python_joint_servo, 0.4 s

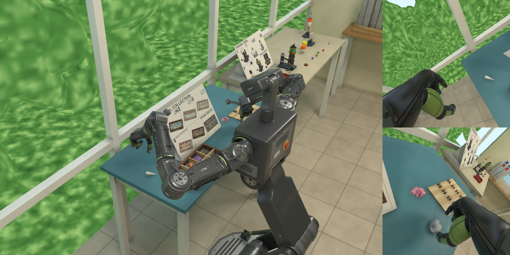R joints 98 79 -123 120 -137 82 -63, 388 -447 67, 0 0 -100, 43 -90 0, 32, tips 15 14 125, 15 79 126, 6 44 74, -10 40 66, -22 39 60. L joints 132 82 -105 118 82 -85 45, 421 376 330, -1 -1 -100, -99 -17 1, 30, tips 15 -16 124, 15 -78 125, 6 -44 74, -10 -40 66, -21 -39 60. Torso joints 441. Base. Camera -590 1308 1398, 51 -64 -57, -78 -62 0
right.servo_j([1.706, 1.374, -2.146, 2.090, -2.395, 1.434, -1.096])
right.gripper.move(0.032)
right.move_thumb(0.015, 0.014, 0.125)
right.move_index(0.015, 0.079, 0.126)
right.move_middle(0.006, 0.044, 0.074)
right.move_ring(-0.010, 0.040, 0.066)
right.move_little(-0.022, 0.039, 0.060)
left.servo_j([2.307, 1.425, -1.835, 2.058, 1.431, -1.480, 0.786])
left.gripper.move(0.030)
left.move_thumb(0.015, -0.016, 0.124)
left.move_index(0.015, -0.078, 0.125)
left.move_middle(0.006, -0.044, 0.074)
left.move_ring(-0.010, -0.040, 0.066)
left.move_little(-0.021, -0.039, 0.060)
torso.move(0.441)
base.move(0.000, 0.000, 0.000)

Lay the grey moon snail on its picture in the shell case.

right.servo_j([1.652, 1.346, -2.162, 2.057, -2.430, 1.389, -1.051])
right.move_little(-0.021, 0.039, 0.060)
left.gripper.move(0.029)
left.move_middle(0.006, -0.044, 0.073)
left.move_ring(-0.010, -0.040, 0.065)
